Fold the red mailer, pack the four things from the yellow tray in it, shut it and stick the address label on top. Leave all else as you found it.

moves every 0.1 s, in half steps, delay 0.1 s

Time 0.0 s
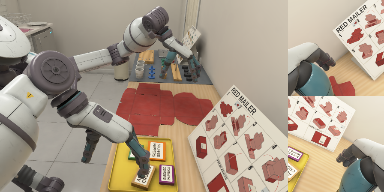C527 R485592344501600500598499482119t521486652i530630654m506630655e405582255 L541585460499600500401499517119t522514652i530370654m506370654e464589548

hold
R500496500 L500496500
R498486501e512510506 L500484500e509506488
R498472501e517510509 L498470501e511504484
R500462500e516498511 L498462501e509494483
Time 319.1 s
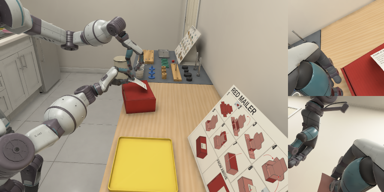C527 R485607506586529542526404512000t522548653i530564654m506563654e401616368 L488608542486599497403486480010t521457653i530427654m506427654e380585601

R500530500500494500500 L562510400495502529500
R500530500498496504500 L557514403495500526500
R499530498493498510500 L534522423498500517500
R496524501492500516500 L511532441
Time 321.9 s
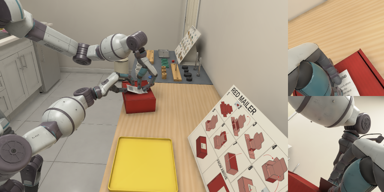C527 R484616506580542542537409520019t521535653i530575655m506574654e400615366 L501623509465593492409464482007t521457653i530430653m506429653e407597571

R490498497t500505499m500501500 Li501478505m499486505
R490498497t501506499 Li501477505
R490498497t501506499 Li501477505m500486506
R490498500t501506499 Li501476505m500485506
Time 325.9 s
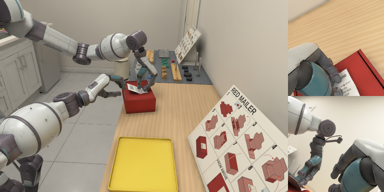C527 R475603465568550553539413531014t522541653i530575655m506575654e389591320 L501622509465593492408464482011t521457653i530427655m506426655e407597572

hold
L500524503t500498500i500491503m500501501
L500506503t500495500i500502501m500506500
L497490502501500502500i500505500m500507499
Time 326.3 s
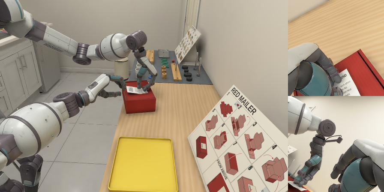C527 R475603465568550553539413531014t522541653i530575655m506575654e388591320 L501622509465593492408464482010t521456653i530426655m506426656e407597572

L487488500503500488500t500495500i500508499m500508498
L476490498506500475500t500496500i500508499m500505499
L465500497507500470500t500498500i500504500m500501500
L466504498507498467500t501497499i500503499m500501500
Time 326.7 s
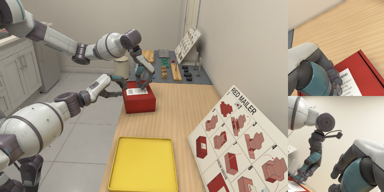C527 R476603466568550553539413531014t522541653i530575655m506575654e389591320 L498620509476597496405476481000t521451653i530434655m506434654e403598575

L472510496506498468500t501492498i499506498m500503499e444508538
L478514497505500474500t501488496i499508497m500505498
L486520498502502483500t501492498i500505498m500503499
L492526499t501498499i500503499m500500501
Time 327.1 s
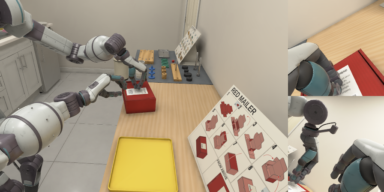C527 R476603466568550553539413531014t522541653i530575655m506575654e389591320 L494621509499600500402499480000t521448653i529435655m506437653e392600583

L497518500502500499500t501499499i500502499
Lm501500500
Lm500500499
hold
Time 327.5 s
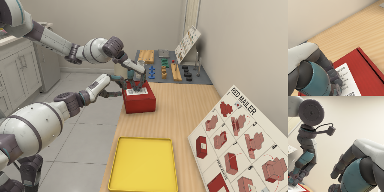C527 R476603465568550553539413531014t522541653i530575655m506575654e388591320 L493623509500600500402500481000t521450652i530435654m506437654e390601583

Rt500498500i500502500m500502500 Lt500499500i500501500m500499500
Rt500494500i500506500m500505500 L500508500t500512502i501488502m499486503
Rt500491500i500509500m500508500 L500510500t500530503i501471503m500471503
Rt500489500i500511500m500510500 Lt500544501i501458502m500460501
Rt500489500i500511500m500511500 Lt501537499i500463500m500465500
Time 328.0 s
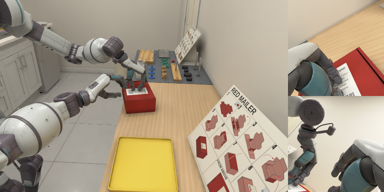C527 R476603465568550553539413531027t521534653i530581655m506581654e388591320 L493623509501600500402501481026t521467655i530423656m506419656e390601583

Rt500490500i500510500m500510500 Li499471498m501476498
Li498474495m501482497
Li499479495m501483497
Lt500501500i499485496m500486498
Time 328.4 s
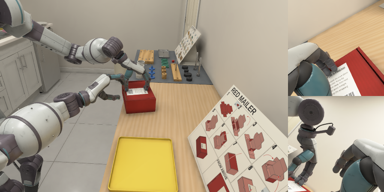C527 R476603466568550553539413531049t521524653i530593655m506593654e388591320 L493624509501600500402501481089t522496653i529384653m507389653e389601584

Li500503501
Li501510503m499497501
Li501511503m499499502
Lm499505503
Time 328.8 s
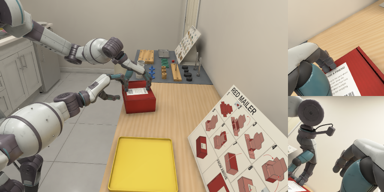C527 R476603465568550553539413531050t521523653i530593655m506593654e388591320 L493624509501600501402501481096t522497653i529382653m506379652e389601583

Lt500498500i500506501m500504502
Lt500493500i500507501m500505501
Lt500489500i500508501m500506501
Lt500490501m500507501
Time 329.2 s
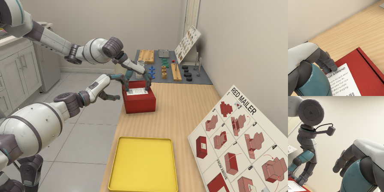C527 R476603465568550553539413531050t521523653i530593655m506593654e388591320 L493623509501600501402502481088t522493653i530389654m506381654e389601583

Lt500505500i500498500m500507501
L497510500498500504500t500509500i500495500m500507501
Lt499511499i500494500m500506501
Lt500504500m500507501
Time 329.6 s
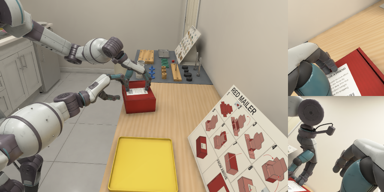C527 R476603465568550553539413531050t521523653i530593655m506593654e388591320 L493623509502600500402502481088t522494654i530388655m506384654e389601584

Lt500501500i500500499m500508501
Li500501500
L497510500m499508501
Lm499509500
hold
Lm500509500
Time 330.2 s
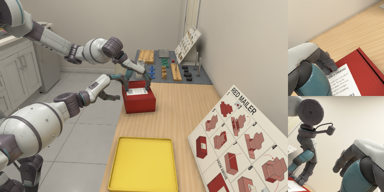C527 R476604465568550553540413531050t521523653i530593655m506593654e388591320 L493623509502600501402502481090t521497654i530387655m505386655e389601584

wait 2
Lm500505501
hold
R499500498 Lm500504501
R496498498
R497498500
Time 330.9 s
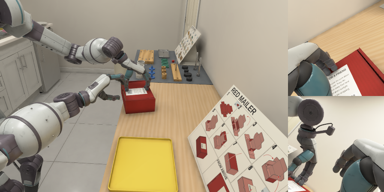C527 R476603465568550553540413531050t521523653i530593655m506593654e388591320 L493623509502600501402502481088t521497654i530387655m505389654e389601584

Lm501503501
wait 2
L499484498
L497458502
L491442517500500500500m500499500
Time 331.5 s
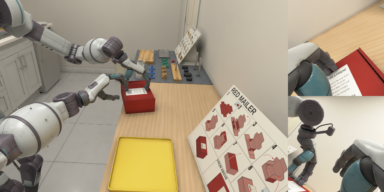C527 R475603465568550553540414531050t521523653i530593655m506593654e388591320 L493622509501600500402501481088t521497654i530387655m506390655e390601584

L480446536500502497500m499496499
L463456564501504492500
L450464589502504486500e413440594
L443470597502504486500m500499500
